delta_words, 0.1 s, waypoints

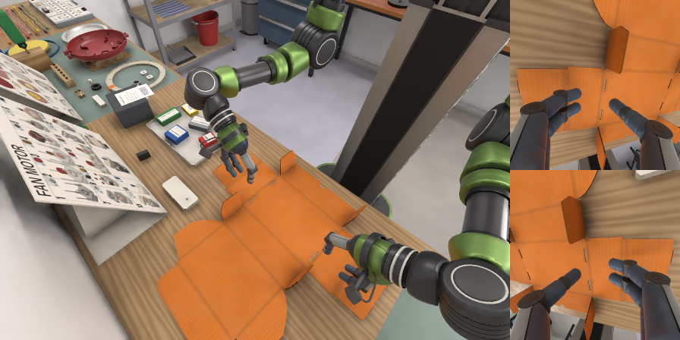R -29 519 370, 21 95 -23, -65 31 70, 39, tips 0 -29 145, 12 28 147, -12 27 146. L 180 519 144, -22 95 22, -64 -31 70, 39, tips 0 29 145, 12 -28 147, -12 -28 147. Base. Camera 1391, 1 80 59, 100 -1 0

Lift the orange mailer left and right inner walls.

R left 3 down 6 away 24 tipaway 4 tipleft 3 open 1t500500500i500501500m500500501 L right 24 down 5 near 6 tipnear 3 tipright 4 close 1t500500500i500501500m500500500 B500500500
